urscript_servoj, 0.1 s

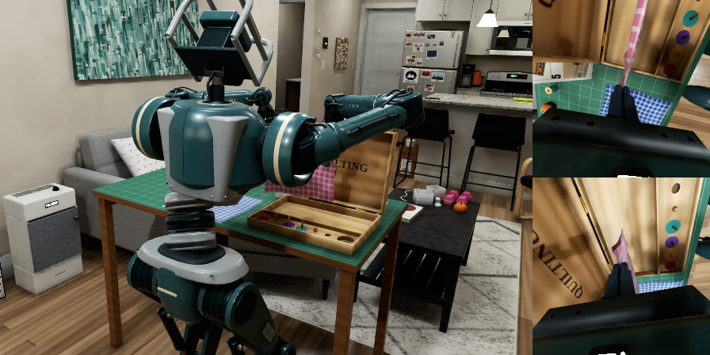R joints 113 40 -107 104 -77 73 -27, 475 -131 222, 15 14 -98, -99 3 -14, 2. L joints 97 34 -87 101 -87 85 -23, 477 86 221, 14 -15 -98, -99 0 -14, 2. Torso joints 362. Base. Camera -851 -659 594, 83 48 -29, 51 -86 3
servoj([1.9748, 0.6936, -1.8654, 1.8201, -1.3438, 1.2780, -0.4715]) # right
rq_move(251) # right
servoj([1.6964, 0.5911, -1.5156, 1.7633, -1.5159, 1.4812, -0.3991]) # left
rq_move(251) # left
set_torso([0.362])
set_base([0.000, 0.000, 0.0000])

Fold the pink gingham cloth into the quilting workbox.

servoj([1.9791, 0.8336, -1.9028, 1.8030, -1.3804, 1.2727, -0.6181]) # right
rq_move(255) # right
servoj([1.6927, 0.4067, -1.5326, 1.6398, -1.5789, 1.4437, -0.3229]) # left
rq_move(254) # left
set_torso([0.363])
